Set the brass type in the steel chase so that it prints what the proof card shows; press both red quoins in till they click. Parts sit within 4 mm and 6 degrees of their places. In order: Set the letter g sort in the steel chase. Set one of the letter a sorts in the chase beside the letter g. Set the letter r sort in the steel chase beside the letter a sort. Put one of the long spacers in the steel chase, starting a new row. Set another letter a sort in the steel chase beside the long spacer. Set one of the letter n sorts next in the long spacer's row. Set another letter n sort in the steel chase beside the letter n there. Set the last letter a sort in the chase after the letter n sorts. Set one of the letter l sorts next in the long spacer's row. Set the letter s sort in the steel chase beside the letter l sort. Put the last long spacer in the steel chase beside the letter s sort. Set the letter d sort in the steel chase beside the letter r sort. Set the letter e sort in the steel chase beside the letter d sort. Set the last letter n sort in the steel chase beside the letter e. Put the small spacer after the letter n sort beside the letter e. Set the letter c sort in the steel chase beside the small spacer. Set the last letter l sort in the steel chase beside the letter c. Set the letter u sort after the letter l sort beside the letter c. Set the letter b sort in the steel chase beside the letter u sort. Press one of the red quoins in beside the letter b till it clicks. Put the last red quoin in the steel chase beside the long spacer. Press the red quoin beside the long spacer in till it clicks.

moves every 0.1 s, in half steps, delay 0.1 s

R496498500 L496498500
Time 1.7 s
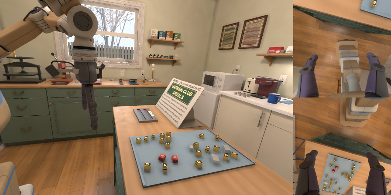C516 R463537341500600500447500585126t500426646i500574647e459456287 L433539408500600500554500416126t500575646i500426647e380459425

R496492500e508506504 L496494500
R498480500e516506506 L496480500e504488498
R498466500e522500508 L496466500e504474500
R496454498e518488510 L496454500e504464498
R496444500e506470508 L496444500e502458494
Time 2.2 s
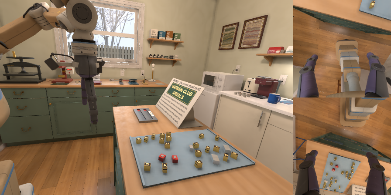C516 R463530341500600500447500585126t500426646i500574647e462455288 L433533409500600500554500416126t500575646i500426647e380453425

R496450500e500462506 L496450498e502460494
R496456500e500462506 L496456500e504464496
R496458500e500462506 L498460500e506466498
R496456500e500458504 L498458500e506464498
R496458500e500460504 L496458500e504464500
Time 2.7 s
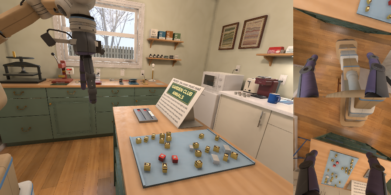C516 R463518341500600500447500585126t500426646i500574647e462444288 L433520408500600500553500415126t500575646i500426647e381442425

R496464500e502464504 L496462500e504468502
R496476500e504472504 L496474500e506476504
hold
R498496500
hold
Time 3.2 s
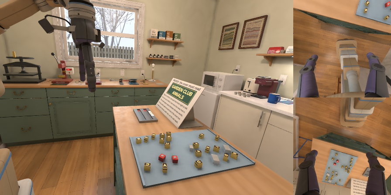C516 R463513341500600500447500585126t500426646i500574647e463438288 L433515409500600500553500415126t500575646i500426647e381437426

hold
hold
B500500501
L496498500 B501498506
B502496513
B502494521
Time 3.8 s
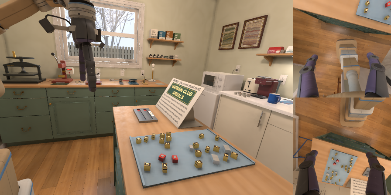C516 R463513342500600500446500584126t500426646i500574647e464438290 L433515409500600500555500416126t500575646i500426647e380437426

B503491529
B505489536
B506487544
B506485551
B507483557
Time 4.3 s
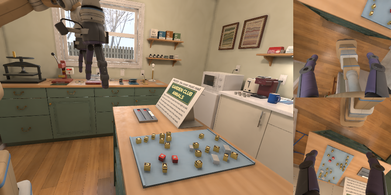C516 R467513354500600500433500574126t500426646i500574647e476438302 L427515416500600500567500426126t500575646i500426647e373437424

B508482561
B509480567
B510479572
B510478574
B510477577
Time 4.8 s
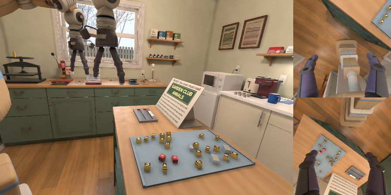C516 R470513373500600500418500557126t500426646i500574647e492438327 L416515423500600500582500443126t500575646i500426647e360437418

B511477580
B511476582
B511476581
B512476583
B511477580
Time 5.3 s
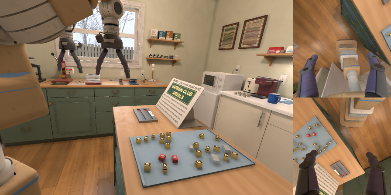C516 R466513398500600500404500529126t500426646i500574647e501438361 L400515429500600500596500471126t500575646i500426647e348437407

B510477578
B510478576
B510478575
B509479570
B509480566
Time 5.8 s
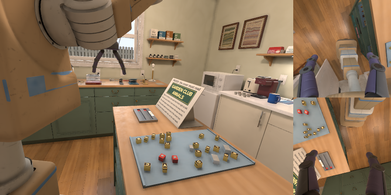C516 R456513419500600500400500500126t500426646i500574647e500438393 L383515430500600500600500500126t500575646i500426647e340437394

B508482560
B507484554
B506486547
B505488541
B504490534
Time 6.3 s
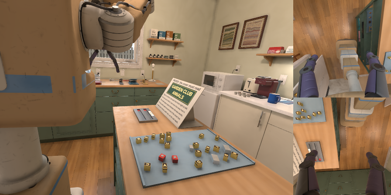C516 R445513432500600500402500479126t500426646i500574647e494438415 L371515428500600500598500521126t500575646i500426647e337437384

B504492527
B503494519
B501497511
hold
hold
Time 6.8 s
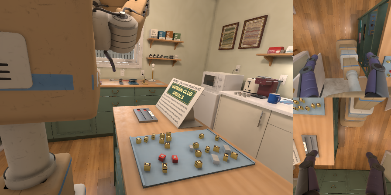C516 R440513437500600500404500472126t500426646i500574647e491438422 L367515426500600500596500529126t500575646i500426647e336437380

hold
hold
R518512494500504500500t500502500i500498500e514502500
R538530487502512500500t500512500i500488500e536504495
R562548483502526500500e558502489
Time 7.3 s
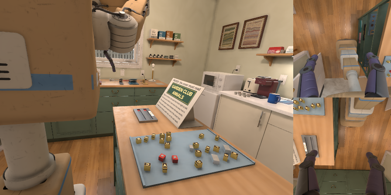C516 R444516435500600500403500476124t500430647i500570647e495438421 L367515426500600500596500529126t500575646i500426647e336437380

R582564476502538500500t500510499i500489499e572510486
R589570474502546502500t500507499i500490499e578532490
R593576474504550500500t500506500i500489500
R593576474504552500500t500506500i500488500
R593578472504552500500t500506500i500487500
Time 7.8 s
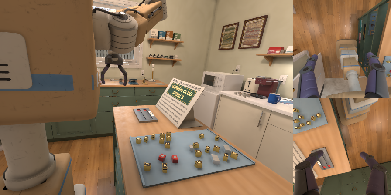C516 R466535430500600503401500514094t500443646i500553647e517448418 L367515426500600500596500528126t500575646i500426647e336437380

R591576472504552498500t500507500i500488500
R591574474504552496500t500508500i500488500
R591570472504550496500t500508500i500488500
R597570470504550496500t500508500i500488500
R599566468504552496500t500508500i500488500
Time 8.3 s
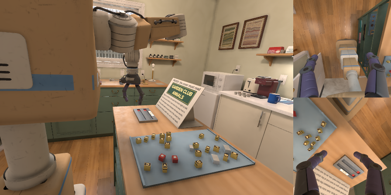C516 R492556424503600505419500559064t500454646i500535647e538468407 L367515426500600500596500528126t500575646i500426647e336437380

R599562464504552496500t500509500i500495500
R599556462502550496500t500512500i500495500
R603552458502550496500t500512500i500497500e548554393
R605544456504552496500t500508500i500499500e536530393
R607536452502552494500t500507498i500485496e526502403
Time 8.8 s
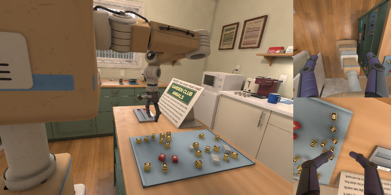C516 R520573414507600504457500590039t500470646i500526647e553483379 L367515426500600500596500529126t500575646i500426647e336436381

R613530448502552494500t500504500i500499500e514496408
R611524450502550494500t500508498i500489497
R609518446502550494500t500501501i500506502
R609512442502552496500t500499501
R607506438500552496500e495502444
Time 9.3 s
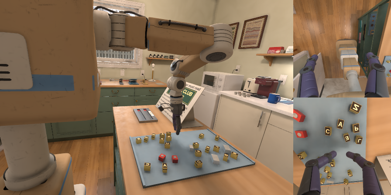C516 R551581399513599499506500600026t500477645i500520646e555482356 L367515426500600500596500529126t500575646i500426647e336437380

R607502436500552494500e495502452
R605500438500550494500i500501500e495500470
R603498438500546496500e498502486
R601496440500538496500e498506492
R593496444500528496500e500510502
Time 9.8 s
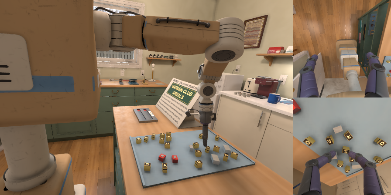C516 R581582382513599492550500586032t500475646i500524647e554482347 L367515426500600500596500529126t500575646i500426647e336437380

R571496454e502510508
R545496473500504498500
R522496488
hold
hold
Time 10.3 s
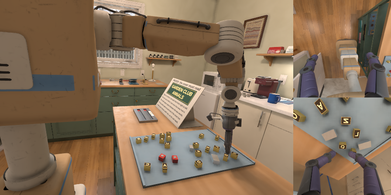C516 R595582374513599490559500581032t500475646i500524647e554483348 L367515426500600500596500528126t500575646i500426647e336437381

hold
hold
hold
R496496496
hold
hold
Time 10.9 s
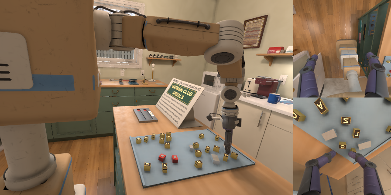C516 R595582374514599490559500581032t500475646i500524647e554483348 L367515426500600500596500528126t500575646i500426647e336437381

hold
R496506500
R496518502
R500524502
R500526500
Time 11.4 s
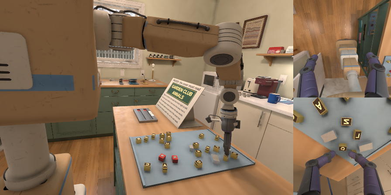C516 R595586375514599490559500581032t500475646i500524647e554486350 L367515426500600500596500528126t500575646i500426647e336437381

R498524500
R496520498t500505500i500495500
R498514498
R498508498t500505500i500495500
R498502496t500501500i500498500
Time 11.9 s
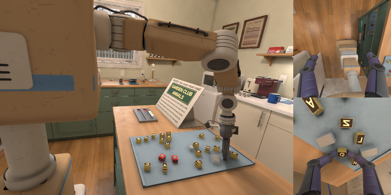C516 R595592375514599490559500581023t500480646i500520647e554489352 L367515426500600500596500528126t500575646i500426647e336437380

Rt500508497i500489496
R498498498t500515494i500478491
Rt500520492i500472487
hold
Ri500474488
R498492498t500516493i500476489
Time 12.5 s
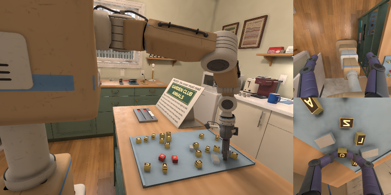C516 R595592375514599490559500581018t500483645i500517646e554489352 L367515426500600500596500529126t500575646i500426647e336437381

R498474496t500515494i500477490
R496456500i500478491
R478444518500492500500t500514494
R461444539500482500500i500479491
R445462559500464500500
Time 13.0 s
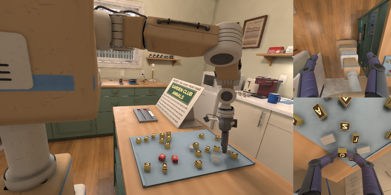C516 R591582380515599492553499585018t500483645i500517646e554482349 L367515426500600500596500529126t500575646i500426647e336437381

R436484571500448500500t500513495
R430494578500436500500
R430496578500430500500e505498536
R432496575500430500500e503504538
R430496578500428502500i500480492e503504544
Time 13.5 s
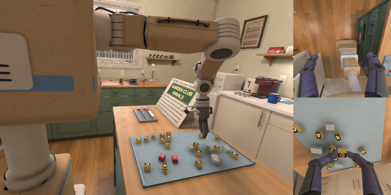C516 R571580403518598502489500599018t500483645i500517646e555481356 L367515426500600500596500528126t500575646i500426647e336437380

R430496578500428502500
R432496575500430500500
R434496575500430500500
R432496577500428500500
R432496575502430500500
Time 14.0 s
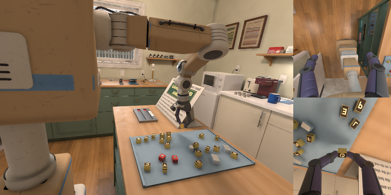C516 R554580424514598511433501574018t500483645i500517646e555481372 L367515426500600500596500528126t500575646i500426647e336437380

R432496575502430502500
R432496577500428502500
R432496577500426500500i500481492
R432494577502428500500
R434494577502430500500
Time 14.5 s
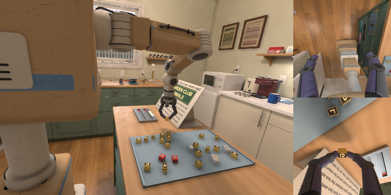C516 R533580448501598518400500509018t500483645i500517646e549482390 L367515426500600500596500528126t500575646i500426647e336437380

R434496577502436500500
R432496577502446500500e452500583
R434500573500464500500
R443504567502482500500
R465520539502494500500
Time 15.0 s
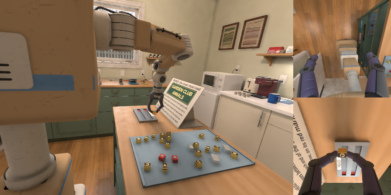C516 R517581467495598517404500473018t500483645i500517646e536483410 L367515426500600500596500528126t500575646i500426647e336437380

R486528510
R498518496
hold
hold
R498496498
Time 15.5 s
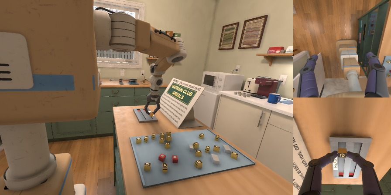C516 R516586468495598517404500473018t500483645i500517646e534485413 L367515426500600500596500528126t500575646i500426647e336437380

R498498498
R502508492
R504516488500498498500
R502512490
R500506494500500500500
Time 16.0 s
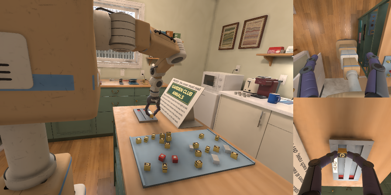C516 R516589467495598517404500472018t500483645i500517646e534487413 L367515426500600500596500528126t500575646i500426647e336437380

R500504494
R500504494
R500506494
R500506494
R500502494
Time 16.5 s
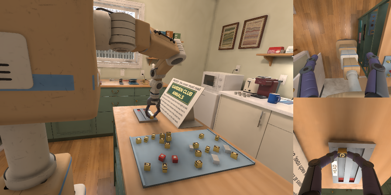C516 R516592466495598517404500472018t500483645i500517646e533488413 L367515426500600500596500528126t500575646i500426647e336437380

R500498492
hold
R498496496
hold
hold
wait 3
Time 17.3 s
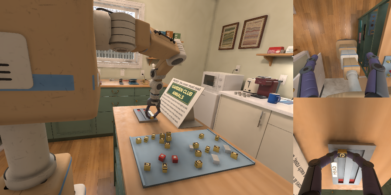C516 R516592466495598517404500472018t500483645i500517646e534488412 L367515426500600500596500528126t500575646i500426647e336437380

R500494496
hold
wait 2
R498498496t500507498i500490497
Rt500499500i500499500
Rt500498500i500502500
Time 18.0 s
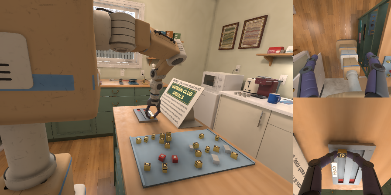C516 R517592466495598517404500472020t500482646i500518646e534488412 L367515426500600500596500528126t500575646i500426647e336437380

R500490498t500496500i500504500
R500472496t500496500i500505500
R500456488
R503452456498504500500t500498500
R510458418494510498500t500499500
